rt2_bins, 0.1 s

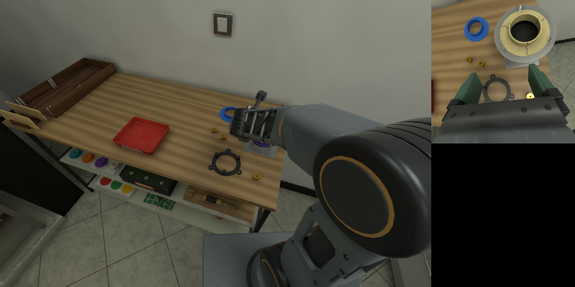R 483 32 186, 65 -23 -73, -35 -94 -1, 88. Base. Head -2 50. Camera 17 164 661, 64 -2 -77, -4 -100 0

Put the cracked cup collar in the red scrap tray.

0 140 115 132 128 127 124 15 128 128 128 128 128
